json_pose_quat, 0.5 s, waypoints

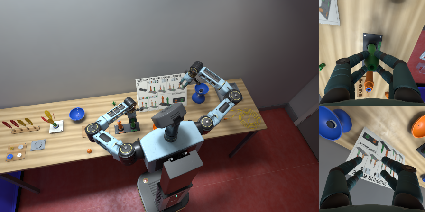R 492 -346 322, 24 10 -97, -39 92 0, 42, tips 19 -29 131, 19 29 131, -19 29 131, -19 -29 131. L 446 104 138, 0 -1 -100, -99 12 0, 10, tips 19 12 130, 19 -13 131, -19 -12 130, -19 13 131. Base. Camera -336 275 1541, 49 -25 -84, -39 -92 4
{"right": {"position": [0.492, -0.346, 0.322], "rotation": [0.130, -0.198, 0.971, 0.024], "gripper": 0.042, "thumb": [0.019, -0.029, 0.131], "index": [0.019, 0.029, 0.131], "middle": [-0.019, 0.029, 0.131], "ring": [-0.019, -0.029, 0.131]}, "left": {"position": [0.446, 0.104, 0.138], "rotation": [0.001, 0.663, -0.749, 0.003], "gripper": 0.010, "thumb": [0.019, 0.012, 0.130], "index": [0.019, -0.013, 0.131], "middle": [-0.019, -0.012, 0.130], "ring": [-0.019, 0.013, 0.131]}, "base": [0.000, 0.000, 0.000]}

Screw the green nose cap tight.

{"right": {"rotation": [0.129, -0.199, 0.971, 0.027], "thumb": [0.019, -0.028, 0.130], "ring": [-0.019, -0.028, 0.131]}, "left": {"rotation": [0.001, 0.486, -0.874, 0.003], "gripper": 0.006, "thumb": [0.019, 0.011, 0.130], "index": [0.019, -0.011, 0.130], "middle": [-0.019, -0.011, 0.130], "ring": [-0.019, 0.010, 0.129]}}
